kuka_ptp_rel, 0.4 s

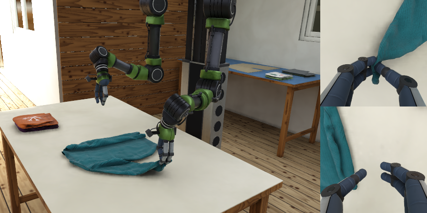R joints 10 -7 123 42 -106 105, 427 -206 173, 9 -1 -100, -18 -98 -1, 26, tips 0 -22 145, 12 21 146, -12 21 146. L joints 20 4 95 32 -113 59, 472 312 65, 14 7 -99, -29 -95 -11, 0, tips 0 9 145, 12 -2 147, -12 -3 146. Torso joints 711. Base. Camera 1194 1069 609, -65 -70 -30, -74 67 3

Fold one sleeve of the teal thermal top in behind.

R: GRIP(26.6)
L: PTP_REL {A1 0.69, A2 2.92, A3 -2.37, A4 -0.93, A5 -0.48, A6 -3.09}
